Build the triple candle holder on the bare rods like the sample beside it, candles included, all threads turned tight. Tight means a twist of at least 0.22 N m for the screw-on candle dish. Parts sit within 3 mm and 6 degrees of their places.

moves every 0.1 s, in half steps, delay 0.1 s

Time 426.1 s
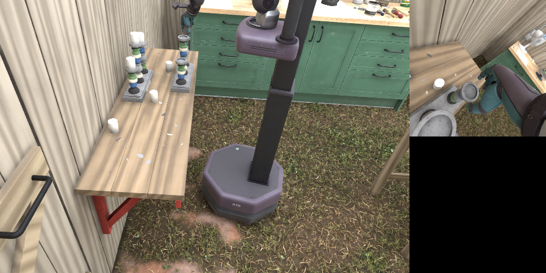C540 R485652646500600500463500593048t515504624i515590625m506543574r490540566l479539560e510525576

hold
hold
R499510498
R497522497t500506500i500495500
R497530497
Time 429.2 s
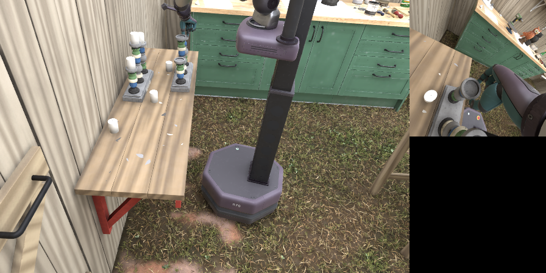C540 R485657645501600500530500595030t514515624i514574625m506545563r490543556l478541551e498552550

Rt500499500i500501500
Rt501497500i500503500
Rt502495500i500504500
Rt502489500i501510500m500499505r500500503l501498502
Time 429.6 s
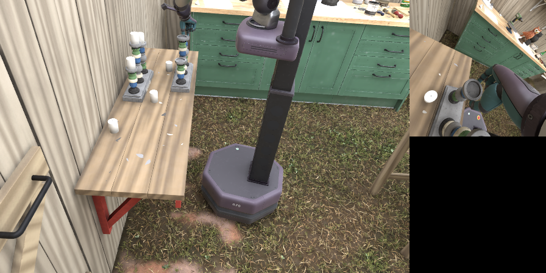C540 R485657646500600500531500595036t512512624i513580625m506545563r490543556l478541551e498553550

Rt502488500i502512500m500498507r500498506l501498505
Rt502494500i502510500m500498507r500496505l500499504
Rt501500500i501502500m500500506r500498505l500499503
Ri500498500m500500505r500501503l500501503
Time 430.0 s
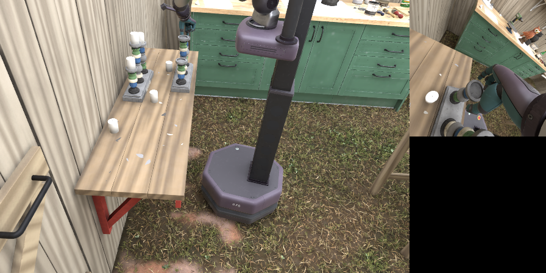C540 R484657646500600500531500595051t515501624i515592625m506543570r490540561l478539555e498553550

R503498501r500501503
R497490503500502500500r500500502l500500503
R488480507501504502500t500506500i500495500m500500501r500499502l501499502
R466480513501510502500i500494500
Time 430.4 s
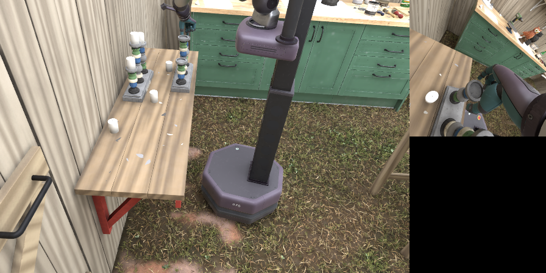C540 R484656646500600500531500595048t515503624i515590625m506543574r490541565l478540558e498553550

R446488516501516504500i500494500
R426504513502524506500i500497500
R412516506504526509500t500508500i500492500m500500498r500500499l500500499
R411526487507528512500t500502500i500497500m500500499r500500501l500500501
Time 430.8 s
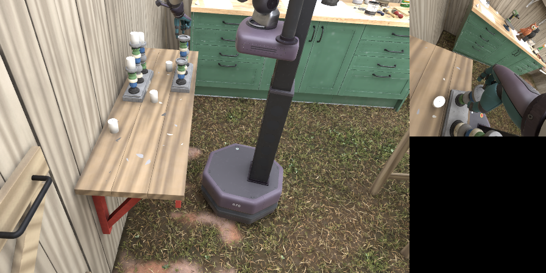C540 R474655648498600501541500591039t515509624i515583625m506544574r490540566l479539559e495560550

R420534470508526514500i500501500m500500501l500500501
R440546461508526516500m500500501r500500501l500500501
R458558463508524516500
R474578471511524517500
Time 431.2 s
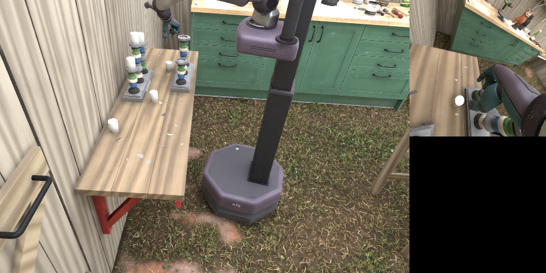C540 R461660644491599506553500585037t515511624i515582625m506543574r490540566l479539560e493569548

R483596479513524517500
R495598487513524517500
R505586492511520513500
R522562502509516512500e503564492
